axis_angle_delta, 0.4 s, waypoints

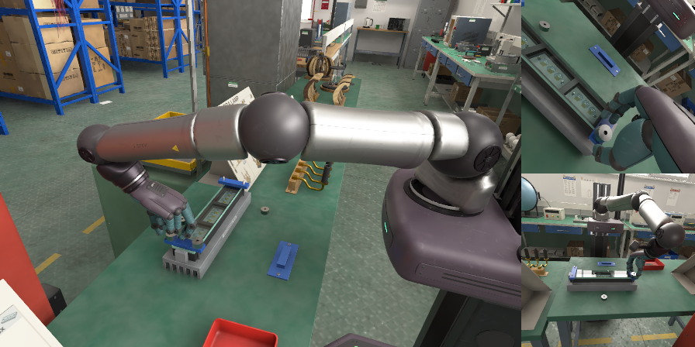R 591 127 916, 1 1 -100, -98 -22 -1, 38, tips 15 20 124, 24 73 126, 6 73 125, -10 40 66, -22 39 60. Base. Camera 258 587 1376, 24 -84 -49, -95 -30 4

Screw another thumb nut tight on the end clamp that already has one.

position: 0.0 0.1 0.0; rotation: -0.01 0.00 1.00 59.2; gripper: 3.8; thumb: 0.0 0.0 0.0; index: 0.0 0.0 -0.1; middle: 0.0 0.0 0.0; ring: 0.0 0.0 -0.1; little: 0.0 0.0 0.0
base: 0.0 0.0 0.0
